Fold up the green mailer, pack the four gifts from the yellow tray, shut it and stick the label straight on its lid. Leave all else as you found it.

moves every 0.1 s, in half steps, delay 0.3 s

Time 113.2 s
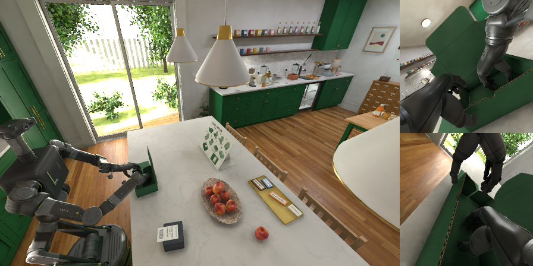C532 R390760472515599505480498598033t515522625i521571626m504570626r487570621l472572609e347719384 L367744488538591518419542460067t515493624i521408625m504412625r488412622l473411609e278740524

Ri500502501 L481488493498500508500
Rt502500500 L487468494494500515500
L498454506489500518500
Rt502501500 L498462543486502513500e505478526
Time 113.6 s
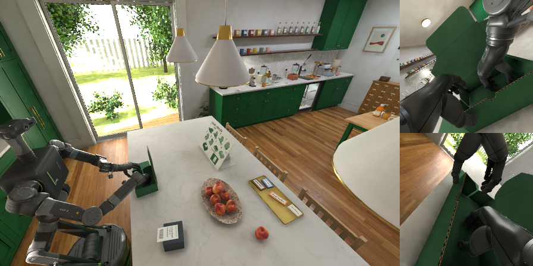C532 R389760472515599505479498598033t515522625i521571626m504570626r487570621l472572609e347719384 L366744488538591518418542460064t515492624i521413625m504415626r488413622l473412609e278740523

L491486583482502505500e461488560
Rt502501500i501502500 L483502612480500498500e428492578
L482506615478500496500
Rt503502500 L483506614481502495500
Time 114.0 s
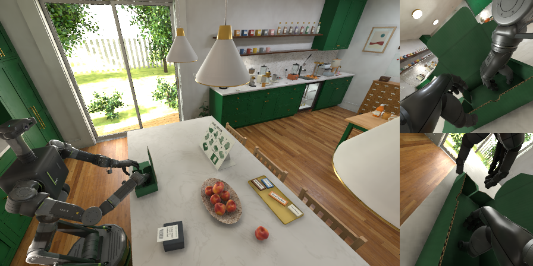C532 R389760472514599505479498598033t514522625i521571626m504570626r487570621l472572609e347720384 L365737489529595512415531458063t515492624i521414625m504415626r488413622l473412609e282737524

L485510612481502495500
L483518612482502491500
Ri501501501 L484526610484502489500
L482536603487502486500
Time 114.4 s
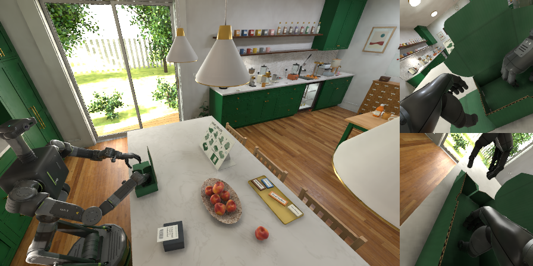C532 R389760472515599505479498598033t515522625i521571625m504570626r487570621l472572609e347720384 L362738510530595499415527455063t515492624i521414625m504415626r488413622l473412609e267735538

Rt503503499 L483546599490502485500
Ri500501500 L482554595490502483500e414482524
L482552588493502481500e428480519
Rt501502500 L488534559
